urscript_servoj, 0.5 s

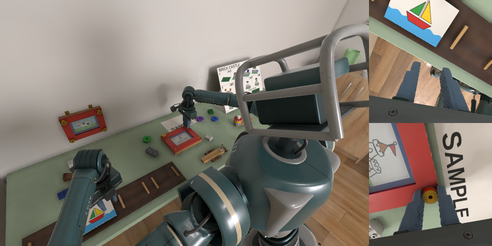R joints 78 20 -80 67 -103 91 135, 566 -114 41, 0 0 -100, 100 1 0, 21. L joints 114 97 -105 127 -86 99 -131, 298 404 132, -1 0 -100, 31 -95 -1, 31. Torso joints 270. Base. Camera -73 397 726, 61 -47 -64, -58 -81 5
servoj([1.3621, 0.3444, -1.3896, 1.1623, -1.7954, 1.5901, 2.3623]) # right
rq_move(207) # right
servoj([1.9858, 1.6853, -1.8280, 2.2177, -1.5085, 1.7358, -2.2845]) # left
rq_move(184) # left
set_torso([0.270])
set_base([0.000, 0.000, 0.0000])

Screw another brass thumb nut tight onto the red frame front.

servoj([1.3625, 0.3458, -1.3890, 1.1658, -1.7957, 1.5910, 2.3730]) # right
rq_move(184) # right
servoj([1.9862, 1.6852, -1.8274, 2.2175, -1.5079, 1.7367, -2.2844]) # left
set_base([0.000, 0.000, -0.0001])
